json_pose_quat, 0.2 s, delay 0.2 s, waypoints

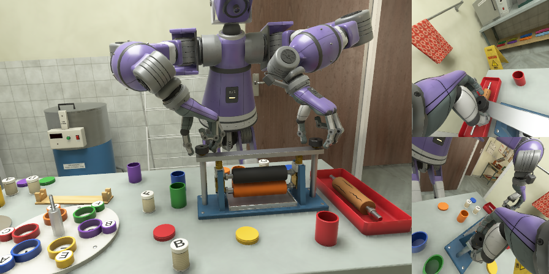R 534 -151 974, -1 0 -100, -36 93 0, 44, tips 15 17 124, 23 76 126, 6 77 125, -10 40 66. L 534 142 974, 0 0 -100, -70 -71 0, 44, tips 15 -17 124, 24 -77 125, 6 -76 125, -10 -40 66. Base. Camera 1190 -167 1190, -96 4 -28, 6 100 -5
{"right": {"position": [0.534, -0.151, 0.974], "rotation": [0.003, 0.184, -0.983, -0.002], "gripper": 0.044, "thumb": [0.015, 0.017, 0.124], "index": [0.023, 0.076, 0.126], "middle": [0.006, 0.077, 0.125], "ring": [-0.010, 0.040, 0.066]}, "left": {"position": [0.534, 0.142, 0.974], "rotation": [0.002, 0.926, -0.378, 0.002], "gripper": 0.044, "thumb": [0.015, -0.017, 0.124], "index": [0.024, -0.077, 0.125], "middle": [0.006, -0.076, 0.125], "ring": [-0.010, -0.040, 0.066]}, "base": [0.000, 0.000, 0.000]}

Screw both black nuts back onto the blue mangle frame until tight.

{"right": {"position": [0.535, -0.151, 0.974], "rotation": [0.001, 0.408, -0.913, 0.003], "thumb": [0.014, 0.017, 0.124]}, "left": {"position": [0.534, 0.142, 0.973], "rotation": [0.001, 0.989, -0.151, -0.002], "gripper": 0.043, "thumb": [0.015, -0.018, 0.124], "ring": [-0.010, -0.040, 0.065]}}
